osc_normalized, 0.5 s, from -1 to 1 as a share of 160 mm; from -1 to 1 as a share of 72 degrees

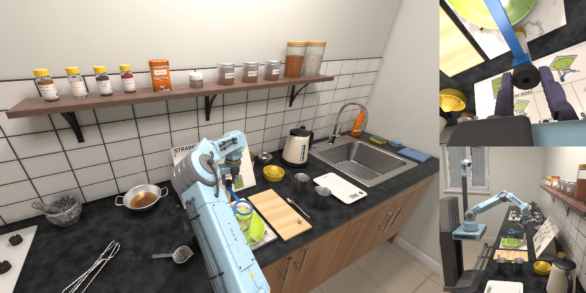R 631 -209 179, 1 -1 -100, 23 97 0, 32. Base. Camera 21 145 731, 79 -38 -48, -43 -90 0

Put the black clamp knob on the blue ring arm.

[-0.048, 0.033, -0.001, 0.006, 0.000, -0.443, 1.00, 0.000, 0.000, 0.000]
